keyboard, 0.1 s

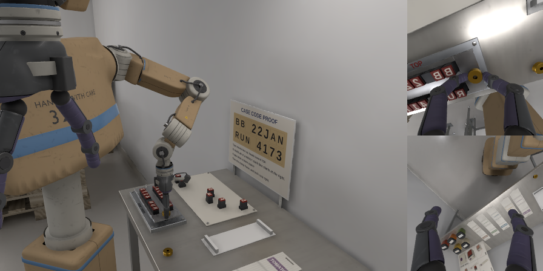R -165 150 303, 0 100 0, 28 0 96, 126, tips 0 -74 146, 0 74 147. L -130 583 948, 0 100 0, 17 0 -99, 24, tips 0 21 145, 0 -20 146. Base. Camera 630, 0 30 95, 100 0 0

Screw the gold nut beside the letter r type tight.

L> e12 x15
